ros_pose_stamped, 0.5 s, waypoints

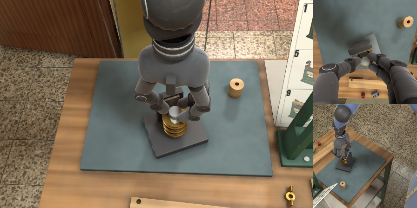R 624 -131 129, 0 -1 -100, 40 92 -1, 17, tips 0 -21 176, 15 16 178, -15 20 178. Camera 907 -217 642, -50 9 -86, 29 95 -7
pose: {position: {x: 0.6243, y: -0.1313, z: 0.1290}, orientation: {x: -0.205, y: -0.979, z: 0.005, w: 0.001}}
gripper: {position: 0.0167}
thumb: {thumb_x: 0.0000, thumb_y: -0.0211, thumb_z: 0.1760}
index: {index_x: 0.0152, index_y: 0.0158, index_z: 0.1780}
middle: {middle_x: -0.0152, middle_y: 0.0204, middle_z: 0.1782}

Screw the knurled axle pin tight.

pose: {position: {x: 0.5866, y: -0.1389, z: 0.2117}, orientation: {x: -0.205, y: -0.974, z: -0.033, w: -0.092}}
gripper: {position: 0.0590}
thumb: {thumb_x: 0.0000, thumb_y: -0.0420, thumb_z: 0.1759}
index: {index_x: 0.0152, index_y: 0.0400, index_z: 0.1776}
middle: {middle_x: -0.0152, middle_y: 0.0406, middle_z: 0.1780}
